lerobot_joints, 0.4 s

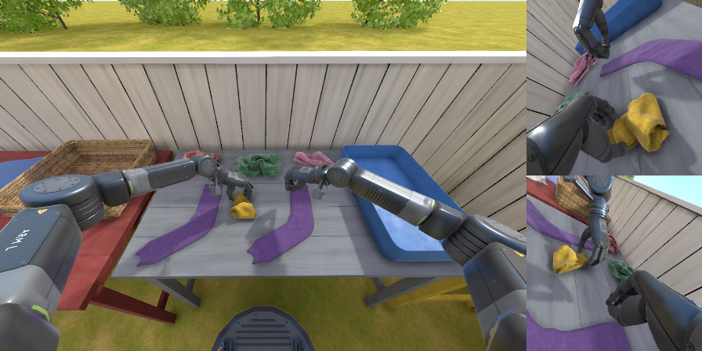R joints 60 44 -69 95 73 -38 -8, 539 -104 866, 15 19 -97, 60 76 24, 0, tips 14 43 123, 22 51 126, 4 50 126, -13 51 122, -27 53 110. L joints 78 33 -97 76 103 -40 -36, 540 94 811, 0 1 -100, -37 93 1, 44, tips 15 -18 124, 21 -76 125, 4 -77 125, -12 -77 122, -27 -78 109. Torso joints 294. Base. Head 0 43. Camera 96 -1 1386, 70 0 -71, 0 -100 0
{"right_j1.pos": 59.6, "right_j2.pos": 43.8, "right_j3.pos": -69.0, "right_j4.pos": 94.5, "right_j5.pos": 73.3, "right_j6.pos": -38.3, "right_j7.pos": -8.2, "right_grip.pos": 0, "right_thumb_x.pos": 13.9, "right_thumb_y.pos": 42.6, "right_thumb_z.pos": 122.9, "right_index_x.pos": 21.8, "right_index_y.pos": 51.3, "right_index_z.pos": 125.9, "right_middle_x.pos": 4.0, "right_middle_y.pos": 50.2, "right_middle_z.pos": 125.6, "right_ring_x.pos": -12.7, "right_ring_y.pos": 51.0, "right_ring_z.pos": 121.9, "right_little_x.pos": -27.2, "right_little_y.pos": 53.2, "right_little_z.pos": 109.6, "left_j1.pos": 78.1, "left_j2.pos": 33.2, "left_j3.pos": -97.2, "left_j4.pos": 76.3, "left_j5.pos": 103.0, "left_j6.pos": -40.5, "left_j7.pos": -35.7, "left_grip.pos": 46, "left_thumb_x.pos": 14.9, "left_thumb_y.pos": -17.7, "left_thumb_z.pos": 124.3, "left_index_x.pos": 21.3, "left_index_y.pos": -76.4, "left_index_z.pos": 125.1, "left_middle_x.pos": 3.8, "left_middle_y.pos": -76.6, "left_middle_z.pos": 125.5, "left_ring_x.pos": -12.2, "left_ring_y.pos": -76.9, "left_ring_z.pos": 121.7, "left_little_x.pos": -27.4, "left_little_y.pos": -78.3, "left_little_z.pos": 109.0, "t1.pos": 293.7, "forward.pos": 0.0, "left.pos": 0.0, "turn_left.pos": 0.0, "pan.pos": 0.0, "tilt.pos": 43.0}

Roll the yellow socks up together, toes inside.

{"right_j1.pos": 59.7, "right_j2.pos": 43.8, "right_j3.pos": -68.9, "right_j4.pos": 94.6, "right_j5.pos": 73.4, "right_j6.pos": -38.4, "right_j7.pos": -8.2, "right_grip.pos": 1, "right_thumb_x.pos": 14.9, "right_thumb_y.pos": 44.6, "right_thumb_z.pos": 122.9, "right_index_x.pos": 21.1, "right_index_y.pos": 48.4, "right_index_z.pos": 124.7, "right_middle_x.pos": 3.5, "right_middle_y.pos": 49.7, "right_middle_z.pos": 125.3, "right_ring_x.pos": -12.7, "right_ring_y.pos": 51.1, "right_ring_z.pos": 121.9, "right_little_x.pos": -27.1, "right_little_y.pos": 53.2, "right_little_z.pos": 109.5, "left_j1.pos": 78.2, "left_j2.pos": 32.9, "left_j3.pos": -98.9, "left_j4.pos": 75.8, "left_j5.pos": 104.0, "left_j6.pos": -38.7, "left_j7.pos": -36.5, "left_grip.pos": 45, "left_thumb_x.pos": 15.0, "left_thumb_y.pos": -17.4, "left_thumb_z.pos": 124.3, "left_index_x.pos": 21.3, "left_index_y.pos": -76.5, "left_index_z.pos": 125.1, "left_middle_x.pos": 3.9, "left_middle_y.pos": -76.3, "left_middle_z.pos": 124.7, "left_ring_x.pos": -12.1, "left_ring_y.pos": -77.1, "left_ring_z.pos": 121.7, "left_little_x.pos": -27.4, "left_little_y.pos": -78.5, "left_little_z.pos": 108.9, "t1.pos": 292.6, "forward.pos": 0.1, "left.pos": 0.0, "turn_left.pos": 0.0, "pan.pos": -0.1, "tilt.pos": 43.0}
